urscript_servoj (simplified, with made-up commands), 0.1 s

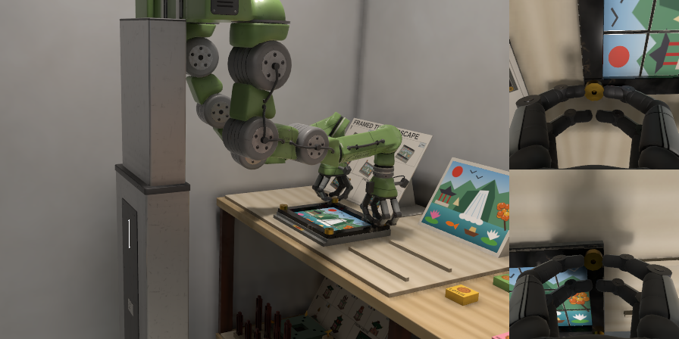R joints -9 -7 74 26 142 115 -117, 532 -128 44, 0 1 -100, -3 -100 -1, 21, tips 19 -19 129, 18 18 130, -18 10 126, -18 -10 126. L joints -7 22 5 83 124 143 128, 551 142 44, 0 0 -100, -100 5 0, 20, tips 19 18 129, 18 -18 130, -18 -10 126, -18 11 127. Torso joints 707. Base. Camera -560 -1414 581, 45 86 -22, 89 -46 3
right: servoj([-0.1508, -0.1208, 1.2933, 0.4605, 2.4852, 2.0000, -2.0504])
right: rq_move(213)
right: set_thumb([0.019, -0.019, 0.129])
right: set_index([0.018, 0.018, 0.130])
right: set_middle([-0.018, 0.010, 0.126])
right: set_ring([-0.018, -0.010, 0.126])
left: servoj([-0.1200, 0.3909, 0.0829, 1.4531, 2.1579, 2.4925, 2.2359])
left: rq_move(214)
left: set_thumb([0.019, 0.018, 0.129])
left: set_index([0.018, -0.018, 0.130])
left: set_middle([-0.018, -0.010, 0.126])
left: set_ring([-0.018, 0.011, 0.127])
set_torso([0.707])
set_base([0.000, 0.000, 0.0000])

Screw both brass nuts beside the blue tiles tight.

right: servoj([-0.1693, -0.0893, 1.2129, 0.5385, 2.4641, 2.0400, -1.5387])
right: rq_move(244)
right: set_thumb([0.019, -0.012, 0.127])
right: set_index([0.018, 0.007, 0.125])
right: set_middle([-0.018, 0.006, 0.126])
right: set_ring([-0.018, -0.007, 0.126])
left: servoj([-0.1237, 0.3983, 0.1172, 1.3975, 2.1814, 2.4617, 1.7747])
left: rq_move(245)
left: set_thumb([0.018, 0.011, 0.128])
left: set_index([0.018, -0.006, 0.125])
left: set_middle([-0.018, -0.007, 0.126])
left: set_ring([-0.018, 0.007, 0.126])
set_base([0.000, 0.000, -0.0001])
